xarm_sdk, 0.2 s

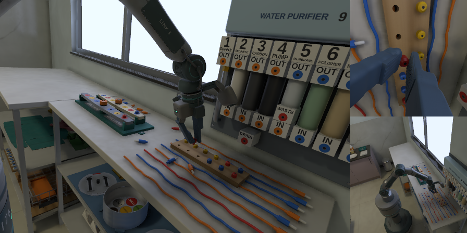R 693 -6 913, 30 -2 -95, 95 -5 30, 12. Base. Camera 292 -493 1197, 50 80 -33, 87 -48 15
arm.set_servo_cartesian([692.8, -5.7, 913.0, 162.4, 0.3, 87.0])
arm.set_gripper_position(117)
base.move(0.0, 0.0, 0.0)

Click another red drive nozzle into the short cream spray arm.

arm.set_servo_cartesian([672.6, 50.5, 933.4, 162.0, 0.3, 89.8])
arm.set_gripper_position(74)
